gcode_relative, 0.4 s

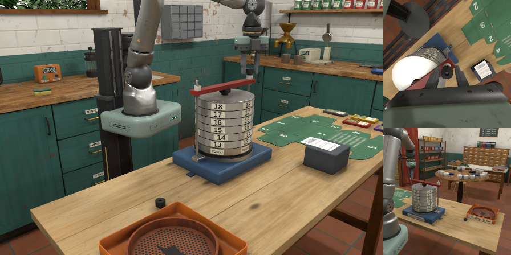R 514 74 321, 0 0 -100, 72 69 0, 37. Base. Camera 961 -1010 512, -51 79 -34, 84 54 0

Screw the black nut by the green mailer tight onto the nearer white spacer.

G91 G1 X0.0 Y0.0 Z0.0 A-0.1 B0.1 C29.3 S0.0
